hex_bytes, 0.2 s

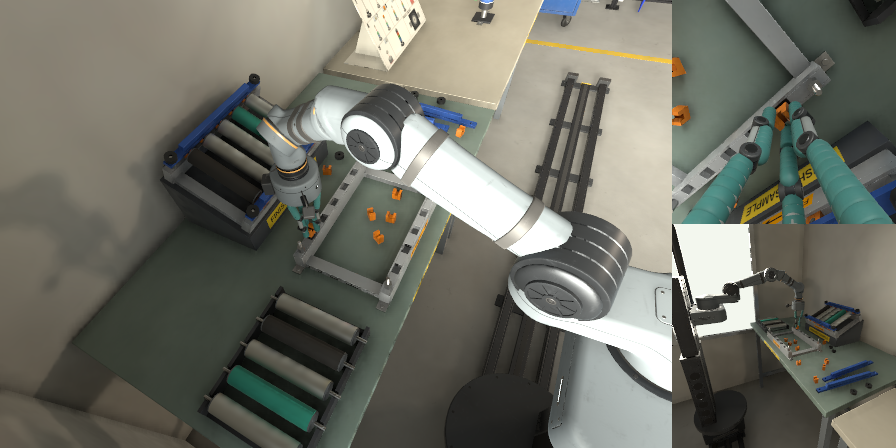R -135 716 528, 1 100 0, -48 0 -88, 19. Base. Camera 799, -8 80 60, 100 10 0

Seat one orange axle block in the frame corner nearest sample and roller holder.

8007FF808800800800E80800800800
